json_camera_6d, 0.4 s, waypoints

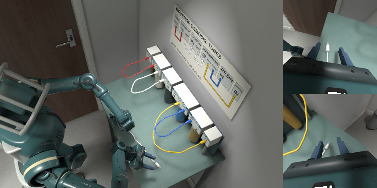R 56 353 1266, 80 43 42, -14 81 -57, 45. L -149 115 1490, -37 -23 90, 89 -37 27, 60. Base. Camera 1339, 0 -58 -82
{"right": {"position": [0.056, 0.353, 1.266], "rotation": [0.585, -0.391, -0.710, -0.144, 0.812, -0.566], "gripper": 0.045}, "left": {"position": [-0.149, 0.115, 1.490], "rotation": [-0.274, -0.900, -0.340, 0.889, -0.372, 0.267], "gripper": 0.060}, "base": [0.000, 0.000, 0.000]}

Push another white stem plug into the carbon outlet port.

{"right": {"position": [0.056, 0.353, 1.266], "rotation": [0.585, -0.391, -0.710, -0.144, 0.812, -0.566], "gripper": 0.045}, "left": {"position": [-0.159, 0.127, 1.529], "rotation": [-0.242, -0.910, -0.335, 0.919, -0.326, 0.223], "gripper": 0.028}, "base": [0.000, 0.000, 0.000]}
